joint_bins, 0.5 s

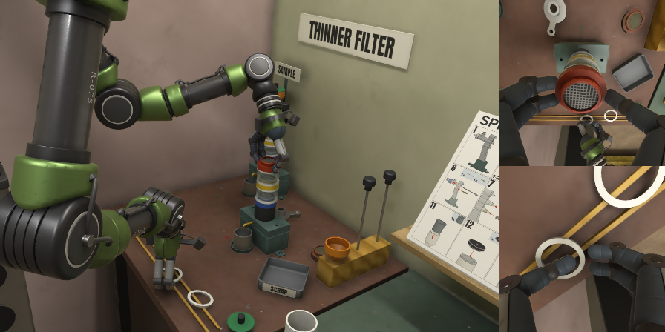R joints -42 -32 104 14 -37 158, 225 -75 9, -4 -5 -100, -57 -82 6, 14, tips 0 -16 129, 12 15 130, -12 15 130. L joints -22 17 92 38 -94 115, 523 -30 220, 0 0 -100, -8 -100 0, 50, tips 0 34 132, 12 -34 134, -12 -33 133. Torso joints 774. Base. Camera -112 -847 695, 52 74 -42, 83 -56 5

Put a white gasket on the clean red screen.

128 128 128 128 128 128 5 128 133 128 128 125 128 128 124 128 128 128 128 128 128 128 106 128 135 131 128 122 131 128 123 130 128 128 128 128
